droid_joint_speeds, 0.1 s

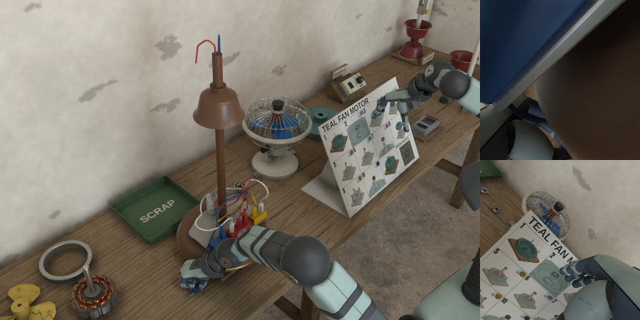R joints 170 19 31 76 59 -49 -41, 500 -241 313, 0 0 -100, 100 0 0, 81, tips 13 -10 103, 18 89 104, 3 90 105, -11 90 102. L joints 147 21 5 100 33 -3 3, 564 377 13, 2 5 -100, -83 -56 -5, 9, tips 12 -25 105, 20 -47 105, 5 -48 106, -8 -34 55. Torso joints 475. Camera -159 769 1060, 63 -47 -61, -60 -80 0

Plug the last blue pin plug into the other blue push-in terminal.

[0.00, 0.00, 0.00, 0.00, 0.00, 0.00, 0.00, 0.00, 0.000, 0.000, 0.000, 0.000, 0.000, 0.000, 0.000, 0.000, 0.000, 0.000, 0.000, 0.000, 0.00, 0.00, 0.00, 0.00, 0.00, 0.00, 0.00, 1.00, 0.010, -0.041, -0.021, -0.010, 0.022, -0.001, 0.000, 0.021, -0.011, 0.000, 0.000, 0.000, 0.000]
